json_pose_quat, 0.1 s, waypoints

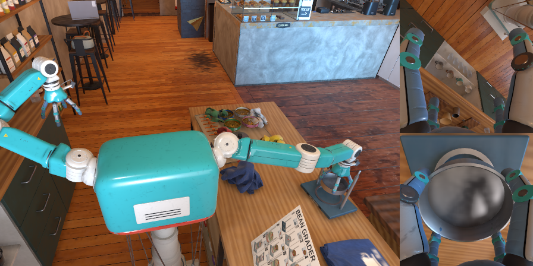R 12 -846 123, 1 1 -100, -78 62 0, 112, tips 0 -63 124, 62 0 124, 0 62 124, -63 0 124. L 332 373 462, 0 0 -100, 0 -100 0, 126, tips 0 73 123, 73 0 123, 0 -73 123, -73 0 123. Base. Camera -729 12 1073, 79 -18 -59, -21 -98 2
{"right": {"position": [0.012, -0.846, 0.123], "rotation": [0.004, -0.433, 0.901, 0.002], "gripper": 0.112, "thumb": [0.000, -0.063, 0.124], "index": [0.062, 0.000, 0.124], "middle": [0.000, 0.062, 0.124], "ring": [-0.063, 0.000, 0.124]}, "left": {"position": [0.332, 0.373, 0.462], "rotation": [0.001, 1.000, 0.001, 0.000], "gripper": 0.126, "thumb": [0.000, 0.073, 0.123], "index": [0.073, 0.000, 0.123], "middle": [0.000, -0.073, 0.123], "ring": [-0.073, 0.000, 0.123]}, "base": [0.000, 0.000, 0.000]}

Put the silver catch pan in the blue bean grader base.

{"right": {"position": [0.014, -0.849, 0.074], "rotation": [0.001, -0.430, 0.903, 0.001], "gripper": 0.097, "thumb": [0.000, -0.025, 0.122], "index": [0.003, -0.002, 0.112], "middle": [-0.001, 0.003, 0.112], "ring": [-0.004, -0.002, 0.112]}, "left": {"position": [0.333, 0.374, 0.462], "rotation": [0.000, 1.000, 0.000, 0.000]}, "base": [0.000, 0.000, 0.001]}
